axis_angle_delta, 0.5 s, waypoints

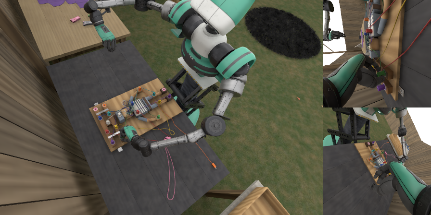R 453 -345 225, 19 8 -98, -39 92 0, 11, tips 22 31 124, 21 63 126, 5 50 120, -9 33 67, -20 34 60. L 625 120 47, 61 -37 -70, 52 86 0, 7, tips 22 -30 125, 21 -63 125, 5 -42 114, -9 -33 67, -20 -34 60. Base. Camera 671 409 928, -34 -33 -88, -83 55 12

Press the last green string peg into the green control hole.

right position: 0.1 0.0 0.0; rotation: -0.22 0.97 0.03 0.1; gripper: 1.1; thumb: 0.0 0.0 0.0; index: 0.0 0.0 0.0; middle: 0.0 0.0 0.0; ring: 0.0 0.0 0.0; little: 0.1 0.0 0.0
left position: -0.1 0.1 -0.7; rotation: 0.58 0.81 0.08 0.3; gripper: 0.8; thumb: 0.0 0.0 -0.1; middle: 0.0 -0.3 0.3; ring: 0.0 0.0 0.1; little: 0.1 0.0 0.0
base: 0.0 0.0 0.0
